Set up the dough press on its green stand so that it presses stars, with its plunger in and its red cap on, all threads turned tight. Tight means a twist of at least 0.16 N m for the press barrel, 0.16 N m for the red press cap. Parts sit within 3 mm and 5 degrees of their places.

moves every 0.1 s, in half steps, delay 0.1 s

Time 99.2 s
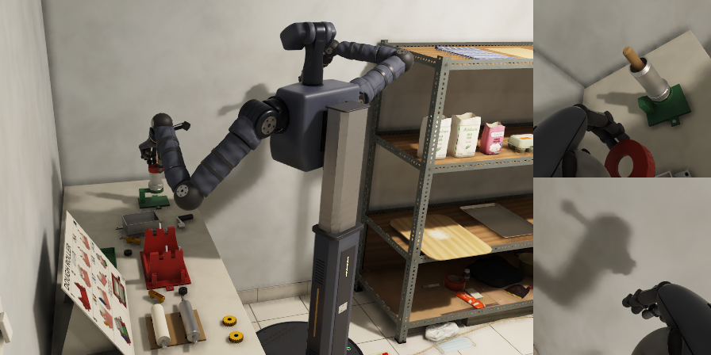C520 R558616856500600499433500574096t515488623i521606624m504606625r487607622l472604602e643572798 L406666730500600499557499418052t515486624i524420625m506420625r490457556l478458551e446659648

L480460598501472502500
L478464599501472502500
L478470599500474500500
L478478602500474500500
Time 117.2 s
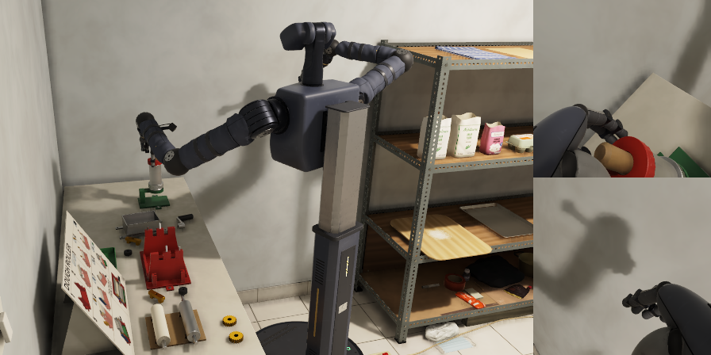C520 R558616856500600499433500574096t515488623i521606624m504606625r487607622l472604602e643572798 L395679780499600499517499401067t515494624i524412626m506412625r490460561l479461556e433647689

L503500503502402499500r500500504
L501500502500402500500
L500500500500402500500
L501500502500402500500
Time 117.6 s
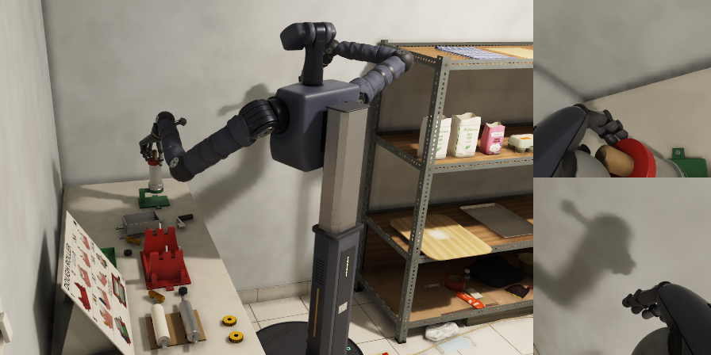C520 R558616856500600499433500574096t515488623i521606624m504606625r487607622l472604602e643572798 L395679780500600500579500438067t515494624i523412626m506413625r490460565l479461559e437653690

L500500503497400500500
L500500503497400500500
L500500500497402500500
L502500499499402498500
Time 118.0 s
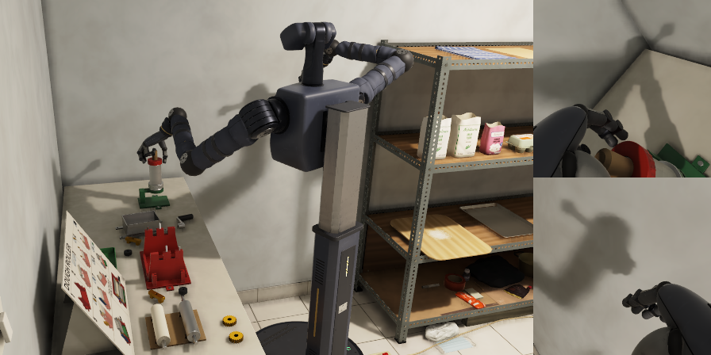C520 R558616856500600499433500574096t515488623i521606624m504606625r487607622l472604602e643572798 L395679780500600501600500508067t515494624i523412626m506412625r490460566l479461559e444654706

L503500500499400498500
L503500500497410500500t500495500i500503500m500505501
L503498500497430500500
L502498499499456498500i500503500m500505500
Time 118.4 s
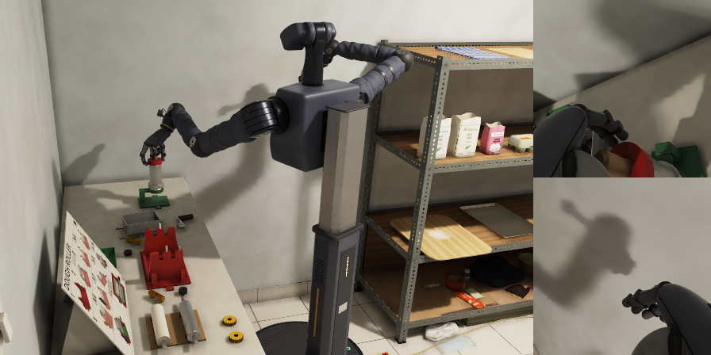C520 R558616856500600499433500574096t515488623i521606624m504606625r487607622l472604602e643572798 L395679780500600500572500569062t515492625i523414626m506415626r490460566l479461559e451643725

L502500499499480498500t500501500i500504500m500505500
Li500504500m500506500
L499500498i500504500m500505500
Li500504500m500500499
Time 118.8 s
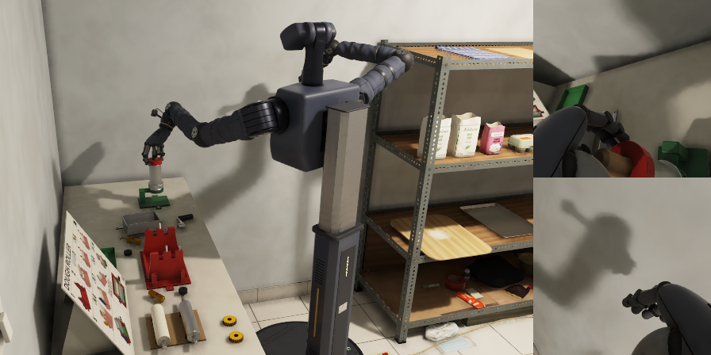C520 R558616856500600499433500574096t515488623i521606624m504606625r487607622l472604602e643572798 L395679780500600499561500579057t515492625i523419626m506421626r490460566l479461559e452635731

L500500500500514500500i500505500
L501500502500534500500i500505500
L500500500500558500500t500496500i500502500m500502500
L500500500502582499500t501487499i500506499m500506499r500500498l500499499e477566420
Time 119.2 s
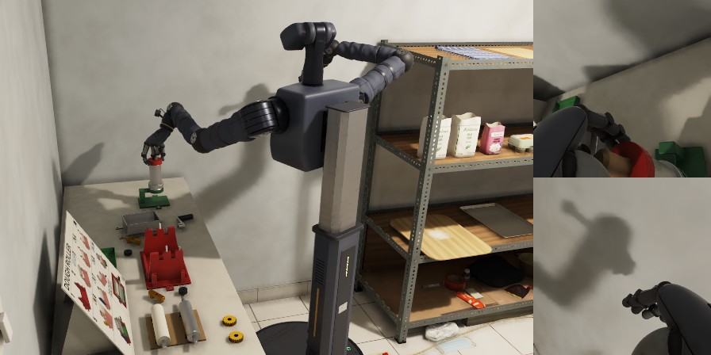C520 R558616857500600499433500574096t515488623i521606624m504606625r487607622l472604602e643572798 L395679780500600499574500567057t515492625i523421626m506420625r490460566l479461559e451640728

L502502499502594499500t501479498i499510498m500510498r500500497l500500497
L502500499500598500500t501477497i499512498m500511498l501500497
L502500499500598500500t500475497i499514498m499512498r500500497l501499497
L502500499500598500500r500500497l501499497
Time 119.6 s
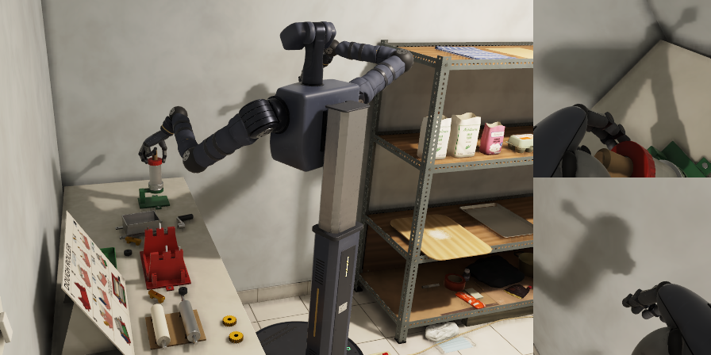C520 R558616856500600499433500574096t515488623i521606624m504606625r487607622l472604602e643572798 L395679780500600499600500503052t516489624i523422625m507422625r490460563l479461556e446653710

L502500499502598499500e466506419
L500500497502598499500t500477496i499515497m500513497r500500497l500500498
L500500497502596499500
L500502497502596499500t499478496r500499497l500500498
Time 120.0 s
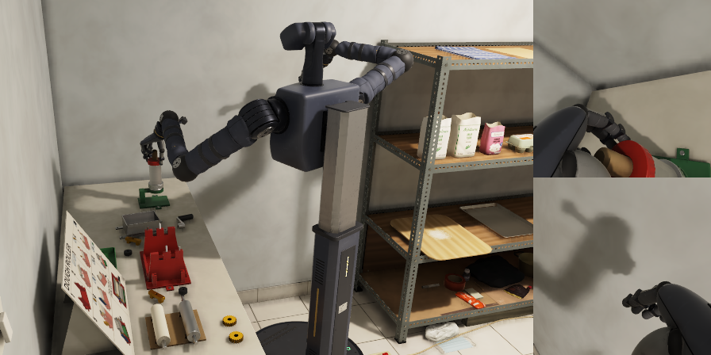C520 R558616856500600499433500574096t515488623i521606624m504606625r487607622l472604602e643572798 L395679781499600499576500434052t516488625i524421626m506422625r490460559l479460553e439654693

L499500496500598497500
L499500496500598497500
L496500495500596497500r499499499l500499499
L496500495502596499500
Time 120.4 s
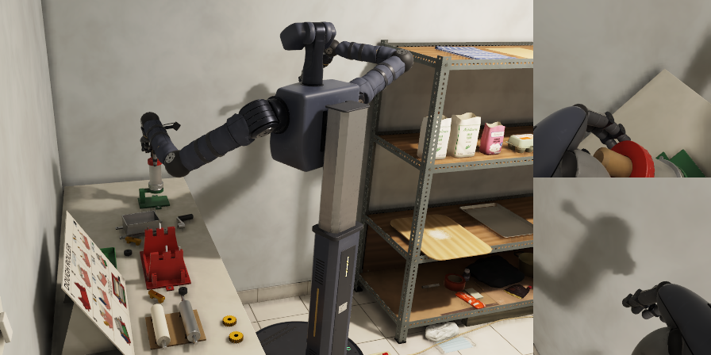C520 R558616857500600499433500574096t515488623i521606624m504606625r487607622l472604602e643572798 L395680781499600499512499401052t515488624i524422625m506422625r490459557l479460552e434649688

L496500495502588499500t500488499i499508499m500507499
L496500495499570498500t499500500i499500500m500501500r501501500l500501501
L496500495499546498500t500502500i500499500m500499500
Lt500503500i500498500m500498500
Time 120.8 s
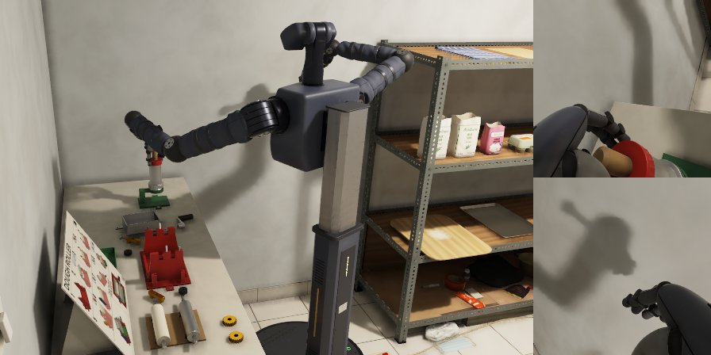C520 R558616857500600499433500574096t515488623i521606624m504606625r487607622l472604602e644572798 L395680781499600500454500411054t515489624i524420625m506420626r490459557l478460552e431639699

L497500497499492498500t500504500i500497500m500497500
L497500497499466498500t500505500i500494500m500493500r500500502l501500502
L499500498500440500500t500503500i500493500m500493500r499501503
L499498498500418500500t500501500i500496500r499500507l500500504
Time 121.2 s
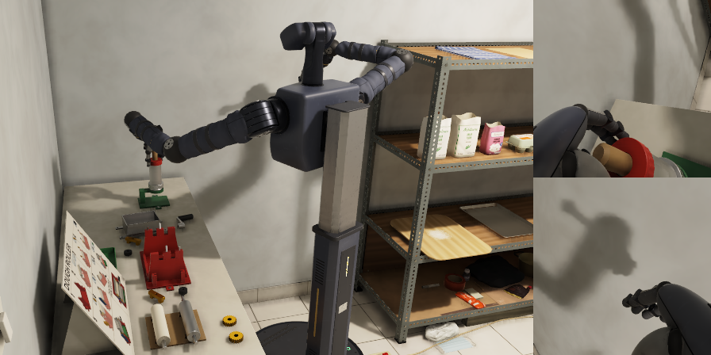C520 R558616856500600499433500574096t515488623i521606624m504606625r487607622l472604602e643572798 L395680780499600500466500406064t515494624i524414626m506415626r491460558l479460553e431639699

L502498499500406500500i500499500m500499500l500501503
L503498500502404499500i500501500r500500504l500500502
L503500503502402499500r500500502l500500502
L501500504500402500500r500500502
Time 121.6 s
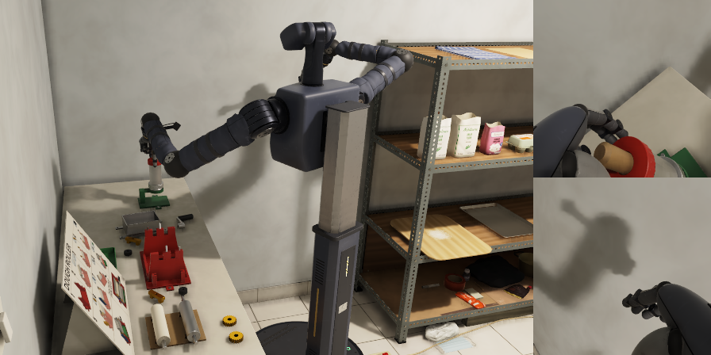C520 R558616856500600499433500574096t515488623i521606624m504606625r487607622l472604602e643572798 L395680780500600500534500406067t515494624i524412625m506412626r490460564l478461557e433648687

L500500503500402500500l500500502
L501500502500402500500
L501500502500402500500l501500501
L500500500499400498500l501500501
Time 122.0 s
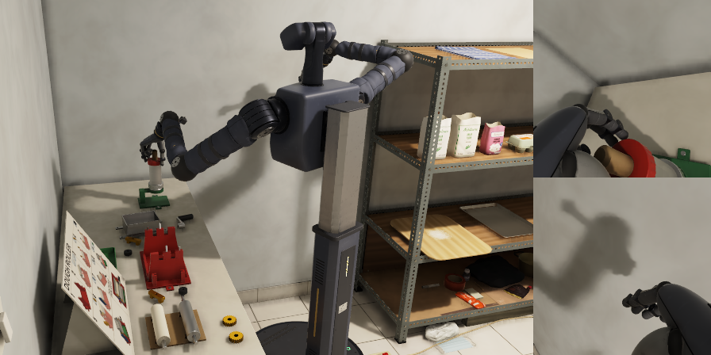C520 R558616856500600499433500574096t515488623i521606624m504606625r487607622l472604602e643572798 L395680780500600500589500453067t515494624i524413625m506412626r490460566l478461559e439654692

L500500500497400500500
L501500502497402500500
L501498502497402500500
L501498502499400498500
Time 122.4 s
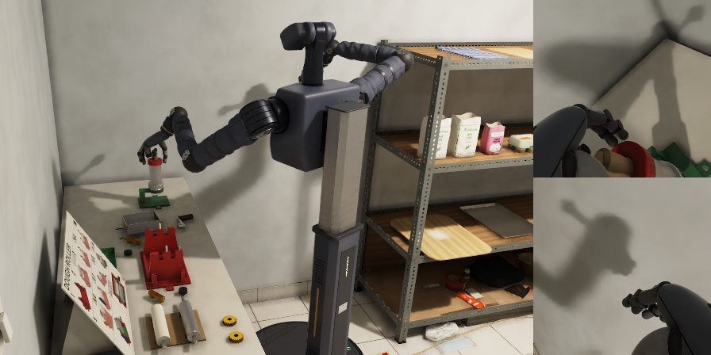C520 R558616856500600499433500574096t515488623i521606624m504606625r487607622l472604602e643572798 L395680780500600501597500526067t515494624i524413625m506412626r490460566l479461559e446652710

L503500500499410498500t500495500i500505500m500505500
L503500500497430500500
L502500499497456500500t500495500i500505500m500505500
L502498499499480498500t500496500i500505500m500505500
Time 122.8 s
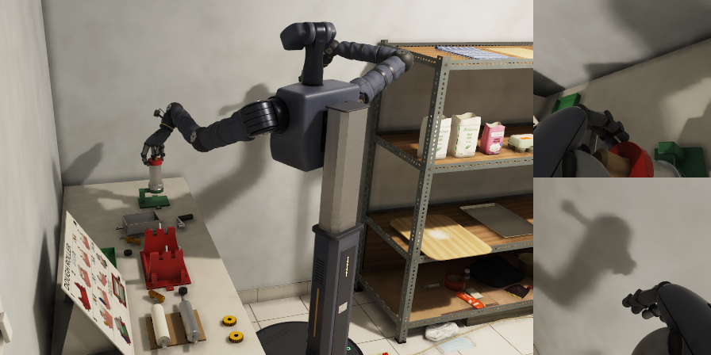C520 R558616857500600499433500574096t515488623i521606624m504606625r487607622l472604602e643572798 L395680781500600500565500576059t515491624i524417626m506416626r490460566l479461559e451639728

Lt500501500i500505500m500505500
Lt500501500i500505500m500506500
Lt500496500i500501500m500502499
L500500500500512500500t501485499i499504499m500505498r500500498l500500498
